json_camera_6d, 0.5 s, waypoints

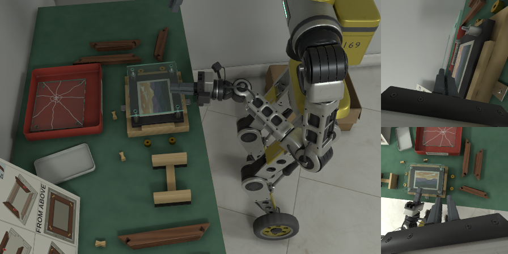R -50 -357 1159, -36 69 63, -42 -72 55, 13. L -52 -120 1221, -100 -4 2, -1 60 80, 4. Base. Camera 1834, 0 -61 -80
{"right": {"position": [-0.050, -0.357, 1.159], "rotation": [-0.833, 0.071, -0.548, -0.422, -0.721, 0.549], "gripper": 0.013}, "left": {"position": [-0.052, -0.120, 1.221], "rotation": [0.046, -0.796, 0.603, -0.006, 0.603, 0.797], "gripper": 0.004}, "base": [0.000, 0.000, 0.000]}

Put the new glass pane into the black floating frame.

{"right": {"position": [-0.050, -0.357, 1.159], "rotation": [-0.835, 0.069, -0.546, -0.419, -0.722, 0.550], "gripper": 0.013}, "left": {"position": [-0.052, -0.113, 1.231], "rotation": [0.042, -0.796, 0.604, -0.015, 0.604, 0.797], "gripper": 0.000}, "base": [-0.001, 0.000, 0.000]}
